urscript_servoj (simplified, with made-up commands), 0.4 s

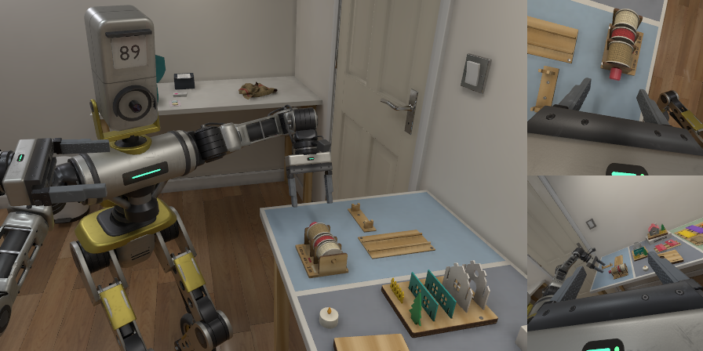R joints 61 37 8 116 -78 84 12, 385 -176 355, 40 92 -7, 89 -40 -20, 110. L joints 120 91 -96 127 -81 81 10, 375 323 102, 41 -22 -88, -46 -89 0, 82. Torso joints 230. Base. Camera 997 -334 626, -70 56 -45, 63 78 -1
right: servoj([1.0625, 0.6375, 0.1325, 2.0198, -1.3537, 1.4630, 0.2011])
right: rq_move(0)
left: servoj([2.0872, 1.5893, -1.6796, 2.2124, -1.4098, 1.4199, 0.1735])
left: rq_move(64)
set_torso([0.230])
set_base([0.000, 0.000, 0.0000])

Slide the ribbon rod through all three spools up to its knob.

left: servoj([2.1693, 1.5896, -1.5445, 2.1659, -1.2840, 1.6121, 0.1671])
left: rq_move(0)
set_base([0.000, 0.000, -0.0003])
